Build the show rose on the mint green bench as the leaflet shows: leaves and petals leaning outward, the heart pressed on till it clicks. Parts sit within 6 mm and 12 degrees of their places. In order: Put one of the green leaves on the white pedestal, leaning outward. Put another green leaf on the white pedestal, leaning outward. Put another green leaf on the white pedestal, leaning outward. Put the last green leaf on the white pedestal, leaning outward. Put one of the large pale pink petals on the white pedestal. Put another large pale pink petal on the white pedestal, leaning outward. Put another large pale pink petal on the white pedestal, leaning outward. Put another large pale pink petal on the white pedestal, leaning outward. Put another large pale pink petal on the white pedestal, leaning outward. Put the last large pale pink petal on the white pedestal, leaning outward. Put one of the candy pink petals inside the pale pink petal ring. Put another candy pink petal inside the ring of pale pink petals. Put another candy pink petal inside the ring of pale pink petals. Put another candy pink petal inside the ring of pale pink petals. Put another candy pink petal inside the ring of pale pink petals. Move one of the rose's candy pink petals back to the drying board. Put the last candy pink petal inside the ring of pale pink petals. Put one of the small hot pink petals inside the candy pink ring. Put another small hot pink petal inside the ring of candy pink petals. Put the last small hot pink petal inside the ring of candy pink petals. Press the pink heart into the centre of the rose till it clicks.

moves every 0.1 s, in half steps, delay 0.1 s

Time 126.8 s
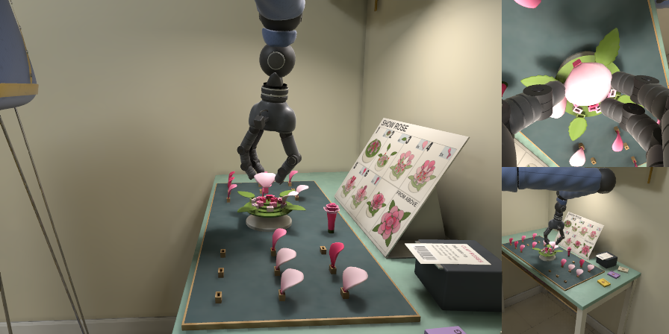C514 R511556450491598515410486541041t500468676i515535678m485527676e495431339

R499500504498404500500e517472555
R499496504500402500500
R499494504500402500500
R499492504498398500500e517460575
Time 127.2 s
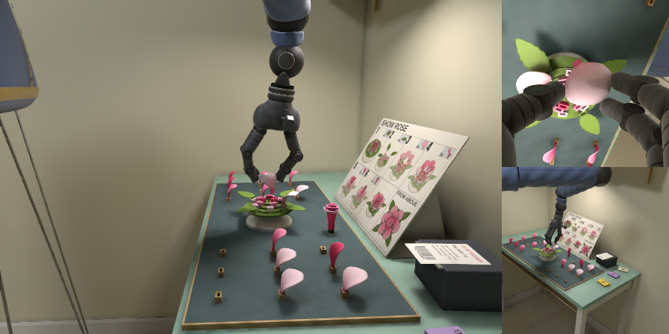C514 R511556450483598506405486471041t500468676i515535678m485527676e498424350

R498498502498396500500e514458577
R497498505500398500500
R495500503498398498500
R497494503498398498500e504454568
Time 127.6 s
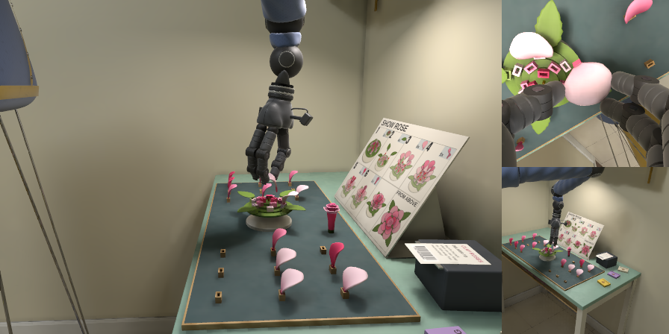C514 R511556451484598493453486413041t500468676i515535678m485527676e501416365

R495496503498400500500
R495496503498398500500
R496496501500396500500
R496496501500400500500
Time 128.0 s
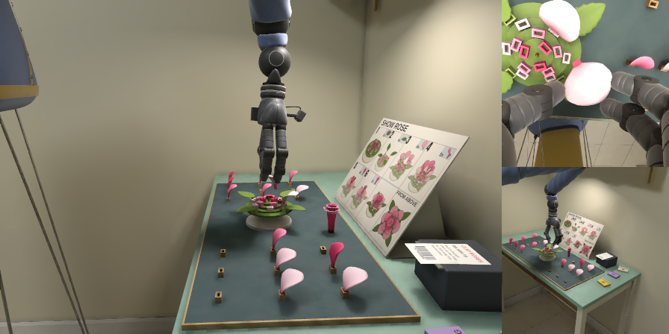C514 R511556451494598484526486405041t500468676i515535678m485527676e501406378

R494496501500406500500e500502508
R494498501498418500500e505532475
R496506499492442498500
R498512502485466495500
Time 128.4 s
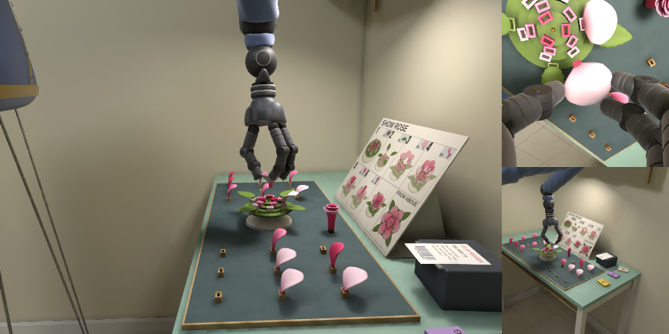C514 R510556450505598483579486441041t500468676i515535678m485527676e501405380

R496508507487486493500
R497500505493496496500
R498496502
hold
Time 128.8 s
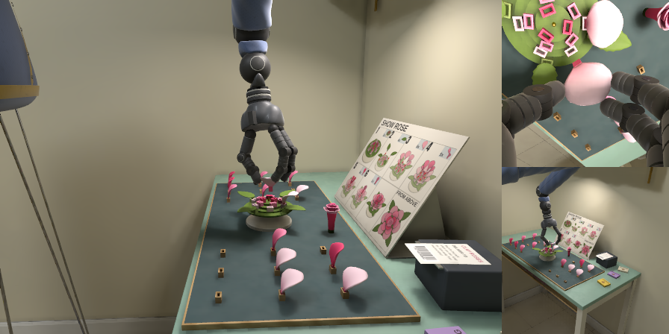C514 R511558451510597476585479451041t500468676i515535678m485527676e502406388

hold
R498498502
hold
R495498503
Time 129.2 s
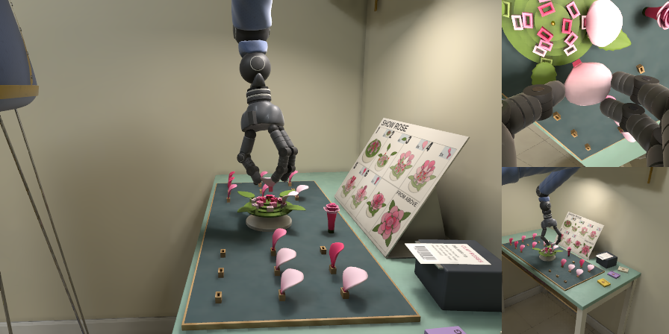C514 R511558450510597476584479451041t500468676i515535678m485527676e502406388

R496498501
hold
hold
hold
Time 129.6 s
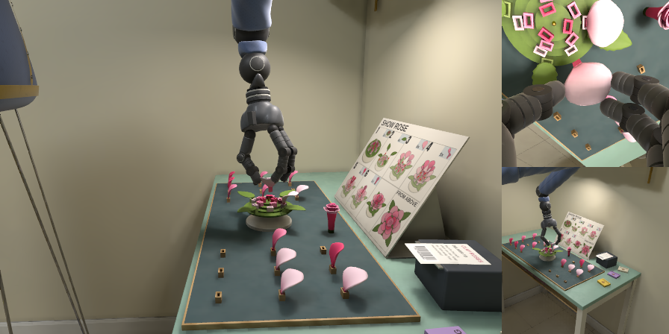C514 R510558450510597476584479451041t500468676i515535678m485527676e502406388

R498506502
R496516501
R495530503e506538499
R495538503e508556491
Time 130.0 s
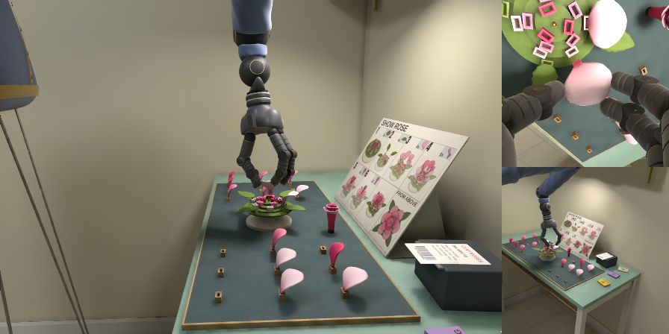C514 R510561450510597476584479451041t500468676i515535678m485527676e502407389

R496532501500500498500e507556487
R496522499e504542489
R496514501e503530495
R498512502
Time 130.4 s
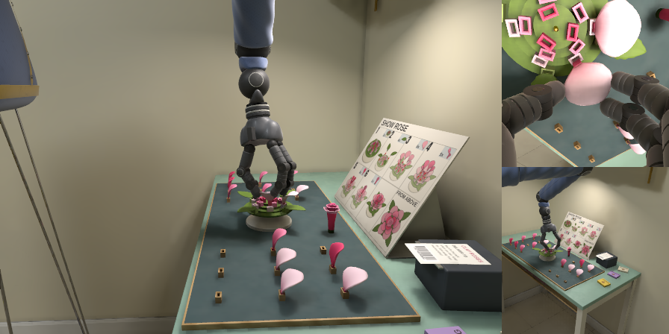C514 R510568451510597476584479451041t500468676i515535678m485527676e503417387

R498512502
R496512499502502500500
R498508500i500490498
R498504500
